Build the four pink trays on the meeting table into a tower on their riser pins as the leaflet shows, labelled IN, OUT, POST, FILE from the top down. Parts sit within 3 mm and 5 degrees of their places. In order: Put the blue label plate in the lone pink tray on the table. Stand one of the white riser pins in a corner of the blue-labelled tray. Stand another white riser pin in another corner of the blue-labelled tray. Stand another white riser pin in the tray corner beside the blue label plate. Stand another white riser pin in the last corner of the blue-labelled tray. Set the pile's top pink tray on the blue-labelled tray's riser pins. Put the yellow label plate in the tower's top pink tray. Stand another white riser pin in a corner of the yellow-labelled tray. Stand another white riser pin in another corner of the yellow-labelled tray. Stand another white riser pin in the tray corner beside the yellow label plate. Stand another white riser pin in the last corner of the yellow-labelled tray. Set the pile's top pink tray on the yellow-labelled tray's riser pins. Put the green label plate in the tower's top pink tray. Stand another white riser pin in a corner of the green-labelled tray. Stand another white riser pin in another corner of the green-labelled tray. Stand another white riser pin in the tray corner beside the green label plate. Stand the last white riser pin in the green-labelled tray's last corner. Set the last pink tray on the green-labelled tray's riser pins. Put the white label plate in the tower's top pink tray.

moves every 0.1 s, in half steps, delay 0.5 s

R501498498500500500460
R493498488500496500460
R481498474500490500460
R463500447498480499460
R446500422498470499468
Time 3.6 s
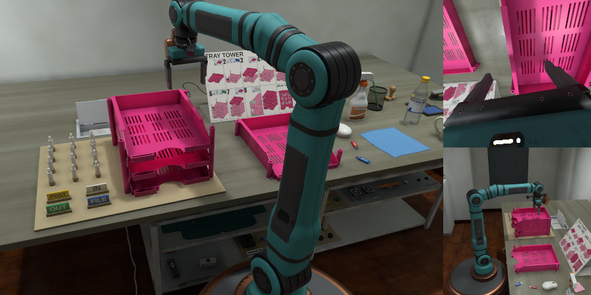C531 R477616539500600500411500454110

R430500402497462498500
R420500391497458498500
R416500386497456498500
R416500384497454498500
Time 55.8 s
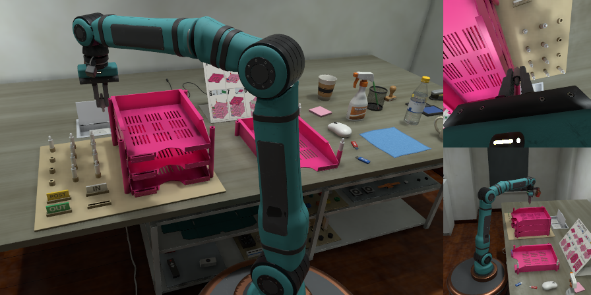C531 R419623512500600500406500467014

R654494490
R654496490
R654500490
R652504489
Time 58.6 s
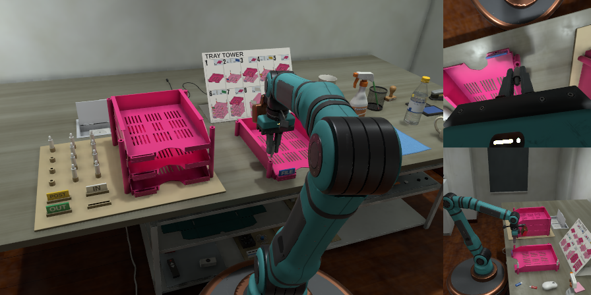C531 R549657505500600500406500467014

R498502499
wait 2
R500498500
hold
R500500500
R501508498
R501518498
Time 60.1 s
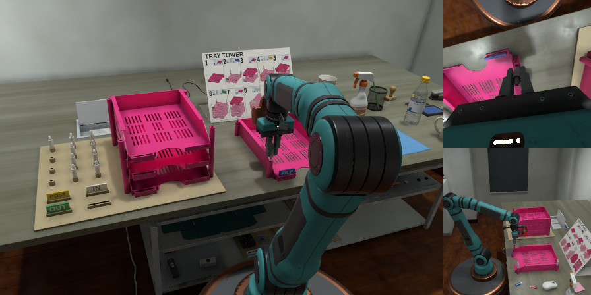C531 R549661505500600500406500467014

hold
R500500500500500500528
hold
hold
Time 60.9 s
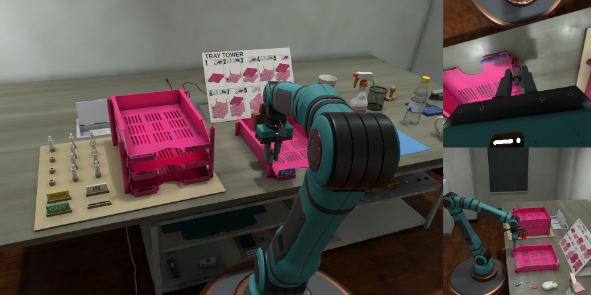C531 R549666505500600500406500467042

R493420500
R483394501
R459382505
R432384509
R406398513
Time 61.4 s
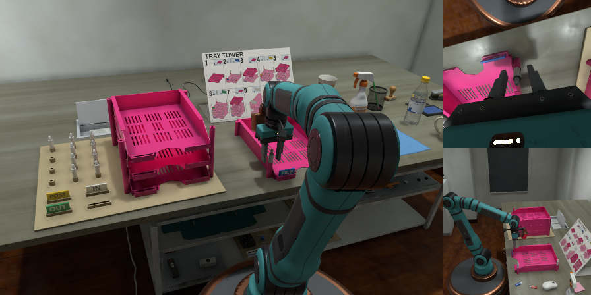C531 R549664505500600500406500467042

R389410517
R378424516
R369434518
R365446518
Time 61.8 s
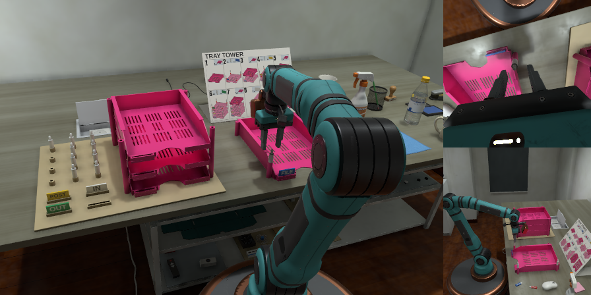C531 R545648505500600500406500467042

R361454520
R359462519
R357468519
R355474518
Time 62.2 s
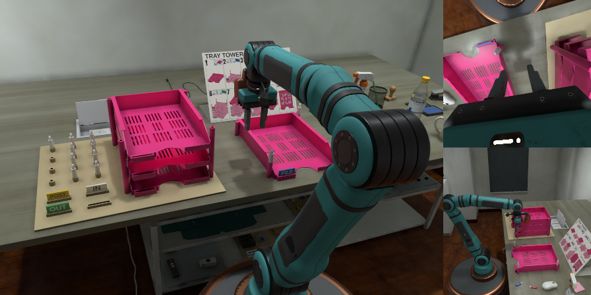C531 R526633508501600500406501467042

R355478518
R352484519
R352488519
R352492519
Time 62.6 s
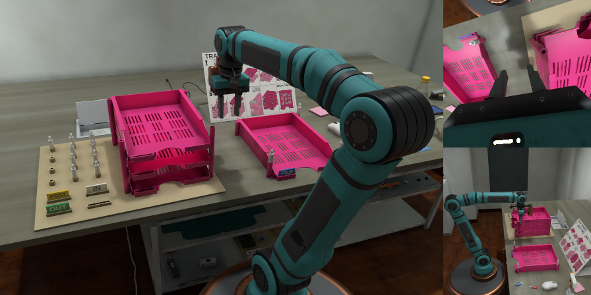C531 R507627511501600500406501467042

R352494519
R354498520
R354500520
R354502520
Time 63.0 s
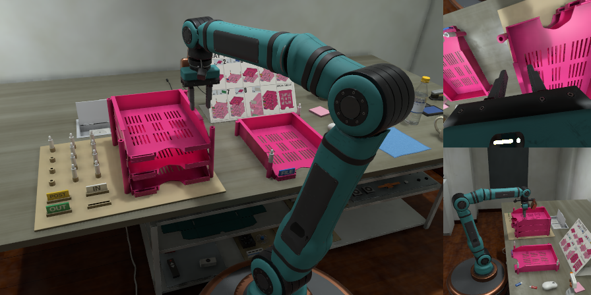C531 R484623514501600500406501467042

R352504519
R354506520
R355508518
R357512519
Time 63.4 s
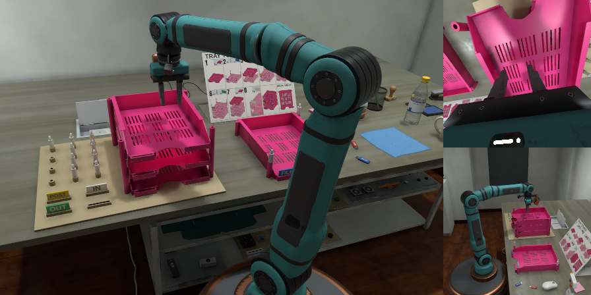C531 R460622517501600500406501467042

R357516519
R358522520
R359528519
R362534518
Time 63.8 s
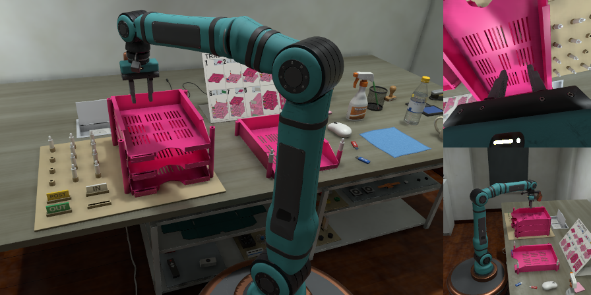C531 R434623521501600500406501467042

R362538518
R367546519
R369554518
R374564519
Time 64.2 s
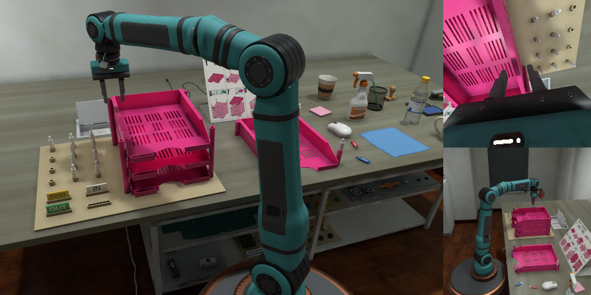C531 R414626523501600500406501467042

R377570518
R380576516
R385582516
R393586514
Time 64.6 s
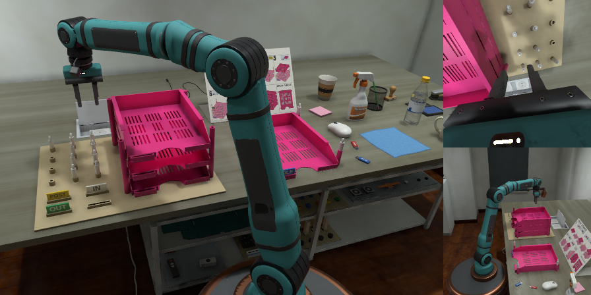C531 R391632526501600500406501467042

R407590511
R434582507
R461566506
R484540502
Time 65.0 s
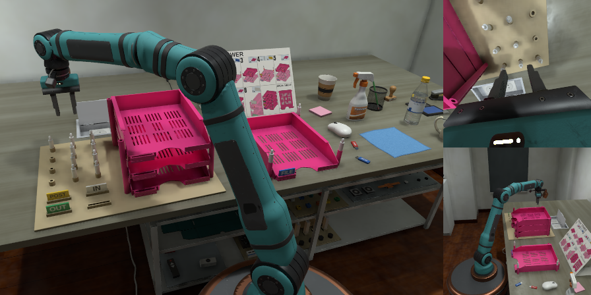C531 R371644529501600500406501467042

hold
hold
hold
R503498499
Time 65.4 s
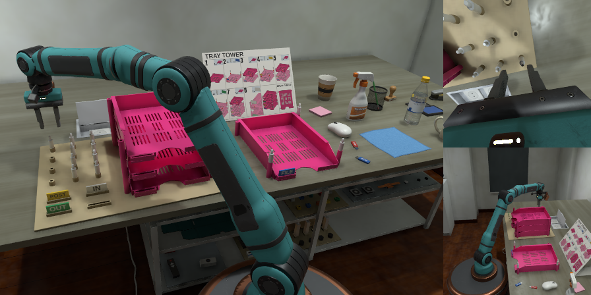C531 R357658531501600500406501467042

hold
hold
R503496499
R503494499
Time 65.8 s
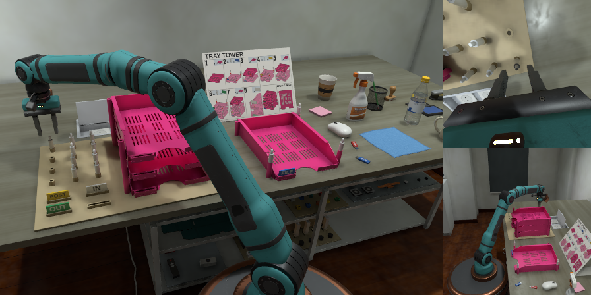C531 R355662531500600500406500467042

hold
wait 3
R504512498
R506530499
R504550500
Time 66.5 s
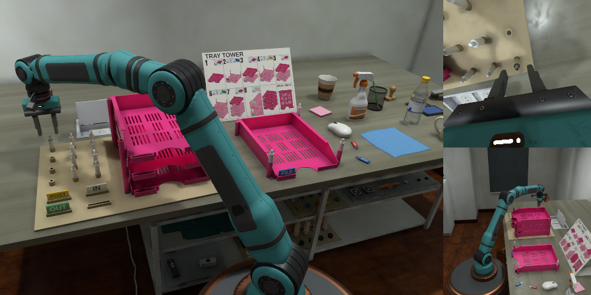C531 R356662531500600500406500467042

R503560499
R503556499
R501544498
R503524499
hold
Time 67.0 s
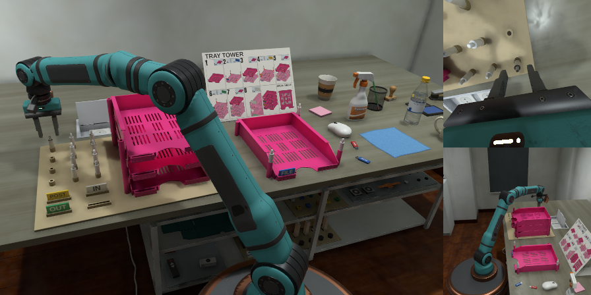C531 R356666531500600500406500467042

hold
R503498499500500500460
R503496499500500500460
R503496499500500500460
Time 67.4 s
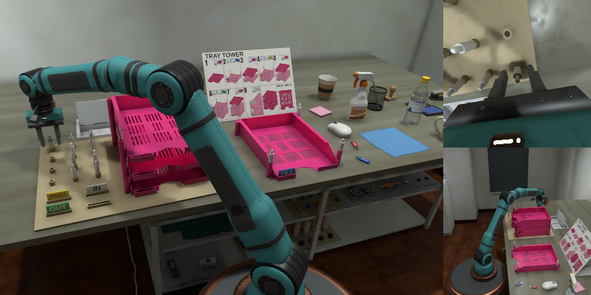C531 R356674531500600500406500467042

hold
hold
hold
R501476498
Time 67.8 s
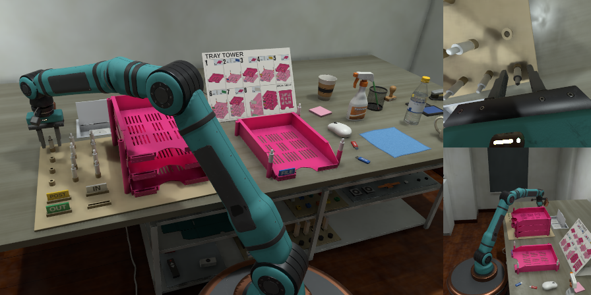C531 R356675531500600500406500467019

R504452500
R517416504
R535390508
R558376514
R575372517
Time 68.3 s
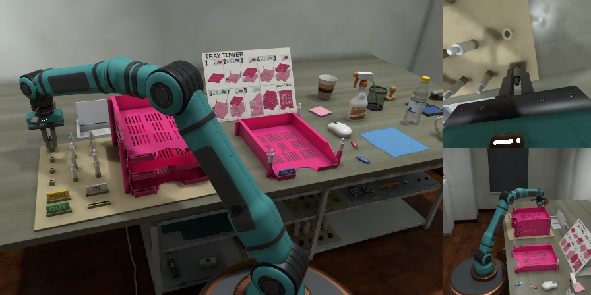C531 R356675531501600500406500467014

R589376521
R596382521500500500500
R604386524
R610392526
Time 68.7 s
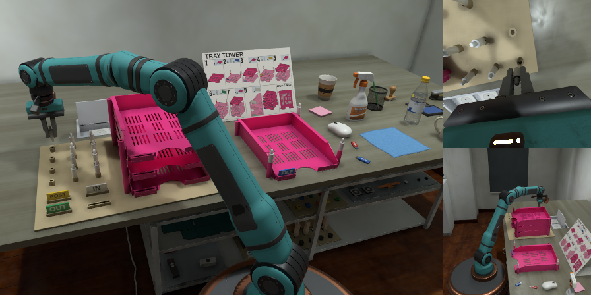C531 R360660532500600500406500467014

R617402528
R625412531
R631422532
R636432533
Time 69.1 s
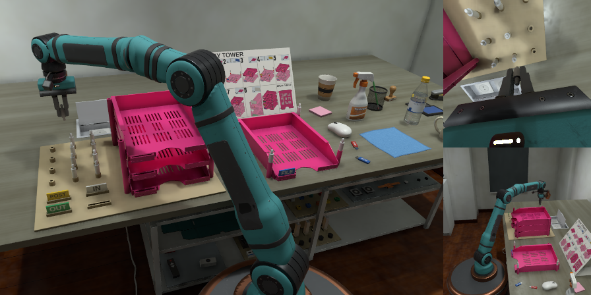C531 R374641536500600500406500467014

R639446535
R644456536
R648466536
R650474537
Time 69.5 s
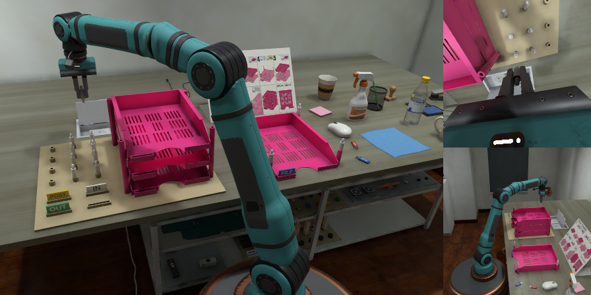C531 R393627541500600500406500467014

R650482537
R650490537
R650496537
R651500535
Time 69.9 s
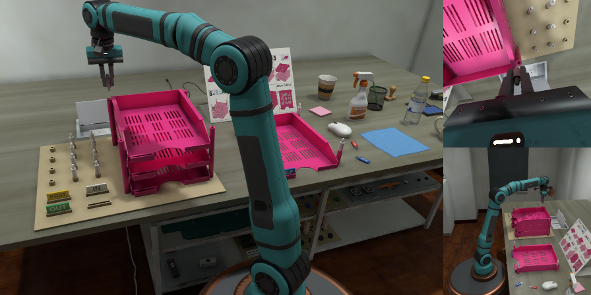C531 R415619547500600500406500467014

R651506535
R650510537
R650516537
R648520536
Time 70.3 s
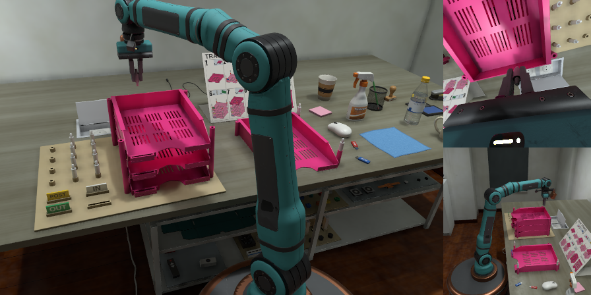C531 R439617553500600500406500467014

R646528535
R644534536
R641544536
R639552535
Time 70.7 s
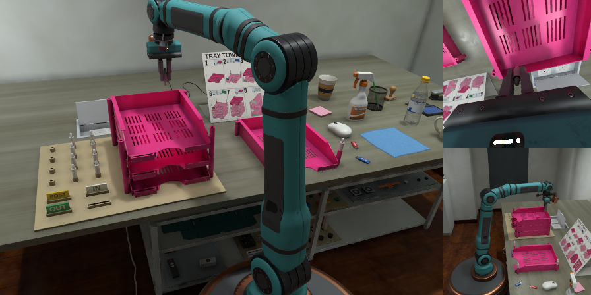C531 R462619560500600500406499467014

R636564533
R630574531
R625582531
R619588529
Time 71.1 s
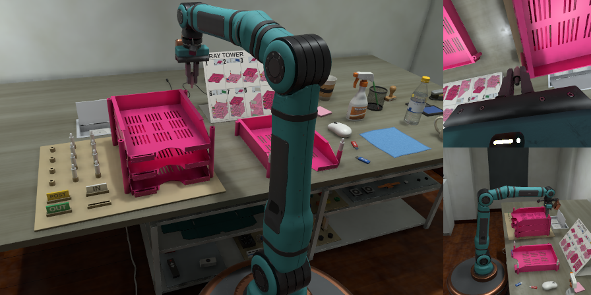C531 R485624566500600500406499467014

R609596527
R595600523
R568592516
R543574511
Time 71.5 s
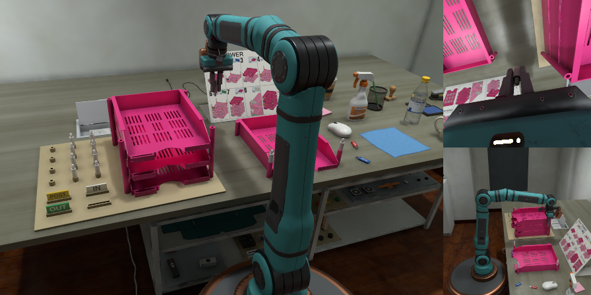C531 R506636571500600499406499467014

R521546504
R507522500
R501506498
hold
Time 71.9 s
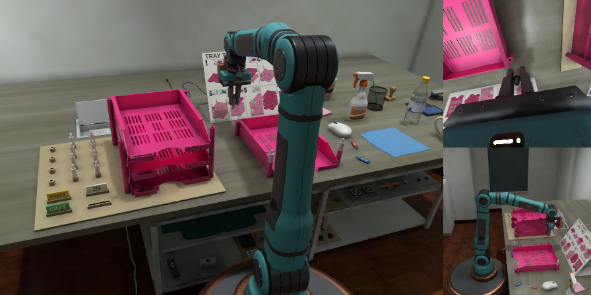C531 R523653576500600500406500467014

hold
hold
hold
R498498496
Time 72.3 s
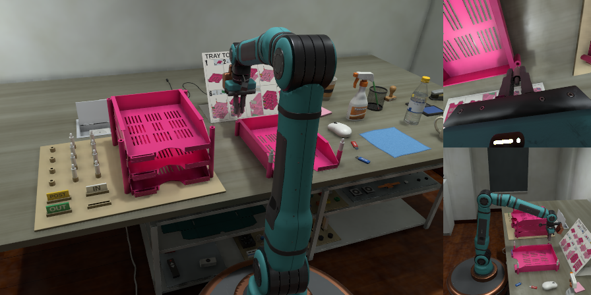C531 R525657576500600500406500467014

hold
R497498498
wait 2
R499498497
hold
R499500497
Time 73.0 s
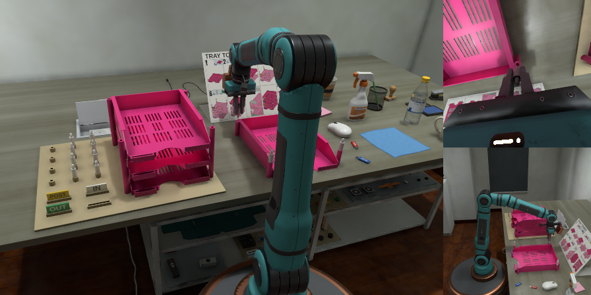C531 R524657576500600500406500467014

R499508497
R501518498
R501528498
R501532498
R499532497
R499528497
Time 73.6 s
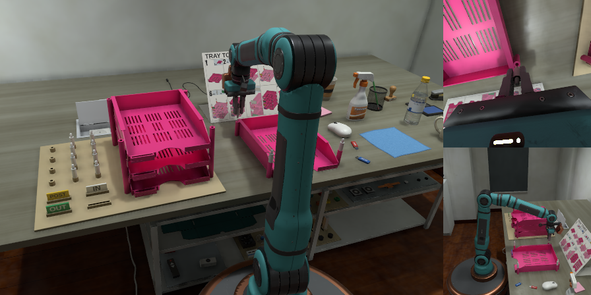C531 R524658576500600500406500467014

R499518497
hold
hold
hold
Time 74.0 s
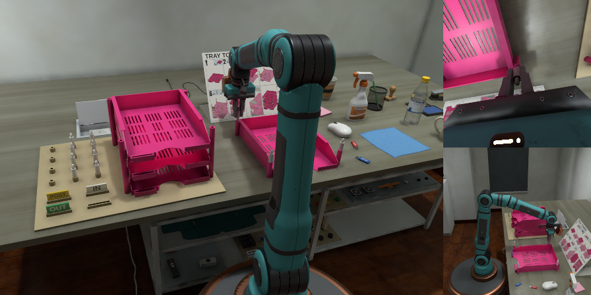C531 R524662576500600500406500467014

R501498498500500500528
hold
hold
hold
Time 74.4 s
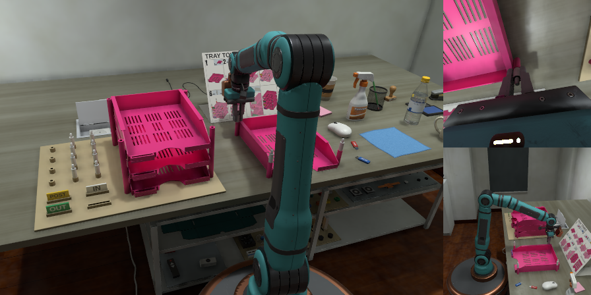C531 R524665576500600500406500467014

R499494497
R499476497
R497450498500500500508
R492416495
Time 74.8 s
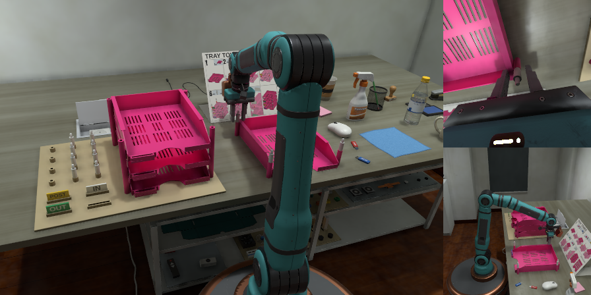C531 R524665576500600500406500467042

R482388488
R460376474
R436378459501500498500
R413394446
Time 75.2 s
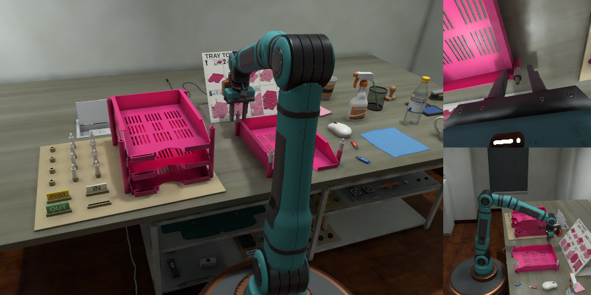C531 R524663576500600500406500467050

R399408439501498498500
R390422434501498498500
R384432430
R378444426
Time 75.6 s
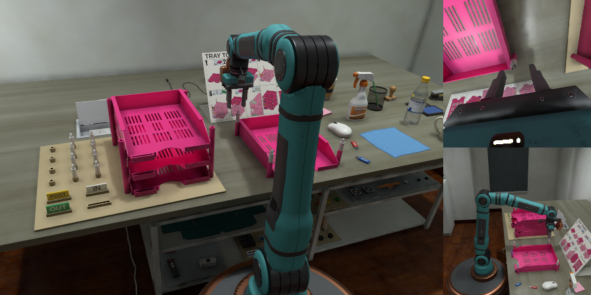C531 R519645573500600500406500467050

R375454424501500498500
R372466425
R371474424
R369478423500500500500
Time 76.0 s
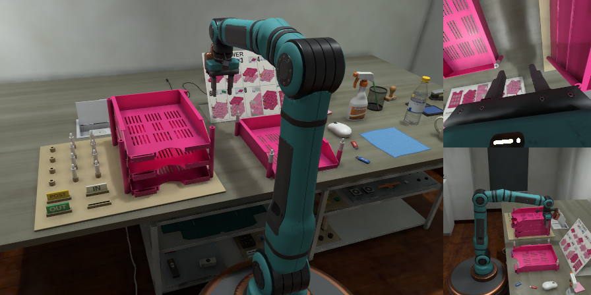C531 R502632563502600501406502466050

R370482421500498500500
R370486421
R370488421498498499500
R369490423
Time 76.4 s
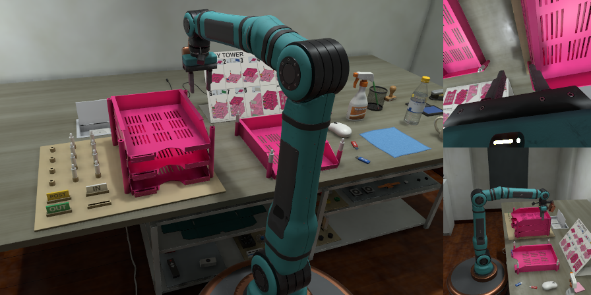C531 R482625551503600502406504466050

R367492422498500499500
R369496423500500500500
R370500421
R375512424500500500500
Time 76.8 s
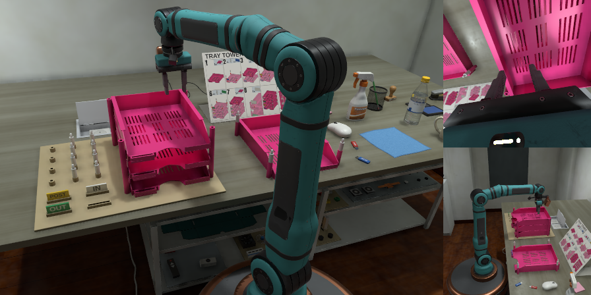C531 R462623539504600502406504465050

R384524430
R412536448500500500500
R443544466
R475534484500500500500
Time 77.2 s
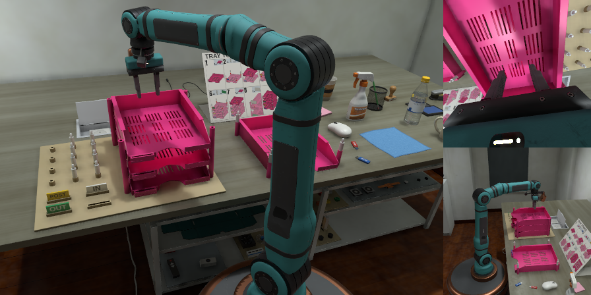C531 R438622525505600502406506465050

R491520492
hold
R501500498
hold
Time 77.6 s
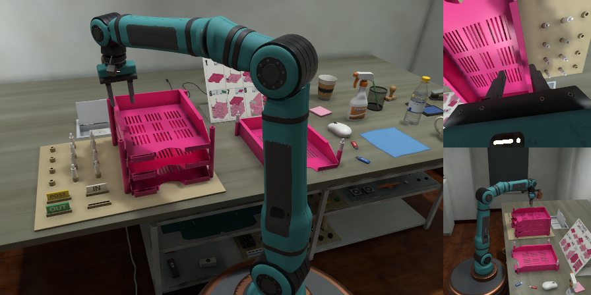C531 R425628517506600503407506465050

hold
hold
hold
R506496502
